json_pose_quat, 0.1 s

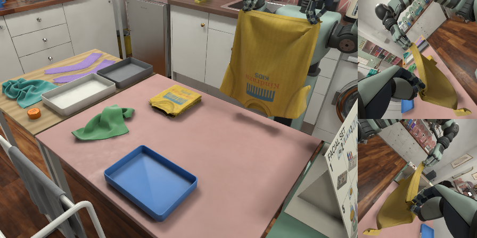R 445 -115 1265, -1 0 -100, 27 96 0, 0, tips 14 36 102, 19 49 105, 4 49 105, -10 44 103. L 445 136 1265, 0 0 -100, -26 96 0, 0, tips 9 -45 99, 18 -41 104, 2 -50 107, -10 -41 102. Base. Camera 1447 357 1534, -63 -50 -59, -62 78 0
{"right": {"position": [0.445, -0.115, 1.265], "rotation": [0.005, -0.135, -0.991, -0.001], "gripper": 0.000, "thumb": [0.014, 0.036, 0.102], "index": [0.019, 0.049, 0.105], "middle": [0.004, 0.049, 0.105], "ring": [-0.010, 0.044, 0.103]}, "left": {"position": [0.445, 0.136, 1.265], "rotation": [0.002, 0.133, -0.991, -0.001], "gripper": 0.000, "thumb": [0.009, -0.045, 0.099], "index": [0.018, -0.041, 0.104], "middle": [0.002, -0.050, 0.107], "ring": [-0.010, -0.041, 0.102]}, "base": [0.000, 0.000, 0.000]}

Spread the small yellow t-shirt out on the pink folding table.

{"right": {"position": [0.443, -0.115, 1.263], "thumb": [0.017, 0.063, 0.087], "index": [0.017, 0.029, 0.096], "middle": [0.004, 0.038, 0.100], "ring": [-0.010, 0.043, 0.102]}, "left": {"position": [0.443, 0.136, 1.262], "thumb": [0.017, -0.065, 0.086], "index": [0.016, -0.026, 0.096], "middle": [0.004, -0.036, 0.099]}}
